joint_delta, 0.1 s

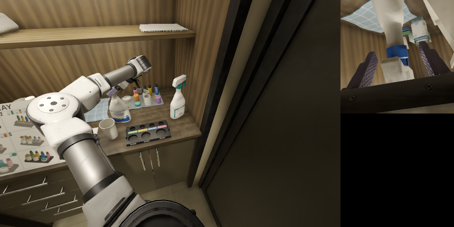R joints -44 109 96 82 120 106 -107, 863 192 301, 20 76 -61, -97 25 -1, 69. Torso joints 649. Base. Camera 253 -13 647, 74 -12 -67, -16 -99 0

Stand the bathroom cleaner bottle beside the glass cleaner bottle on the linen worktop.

R496496503499504493502500 B500500500
